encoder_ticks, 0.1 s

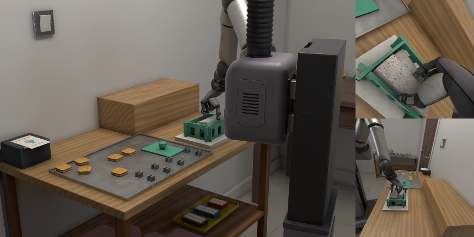R joints 149 32 -48 111 67 -21 -101, 325 -465 880, -24 8 -97, 93 -27 -25, 24, tips 13 13 105, 13 62 105, 5 38 53, -8 35 47. Torso joints 765. Base. Camera -227 1186 1421, 37 -88 -30, -92 -38 -1
3742,2407,1497,3307,2816,1810,896,24,13,13,105,13,62,105,5,38,53,-8,35,47,765,0,0,2048

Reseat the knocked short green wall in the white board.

3735,2412,1500,3303,2814,1810,897,9,14,30,102,15,48,103,5,38,53,-8,35,47,765,0,0,2048
